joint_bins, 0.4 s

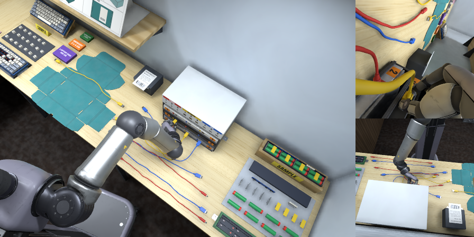R joints 102 8 -27 91 -49 74 -43, 565 -282 82, 83 -19 -52, 22 98 -1, 1, tips 15 31 104, 13 51 105, 5 38 53, -9 36 47. Torso joints 834. Base. Camera 81 -431 1130, 44 12 -89, 36 -93 5

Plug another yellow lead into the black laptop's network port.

128 128 128 129 128 128 128 0 128 128 128 128 128 128 128 128 128 128 128 128 128 128 128 128
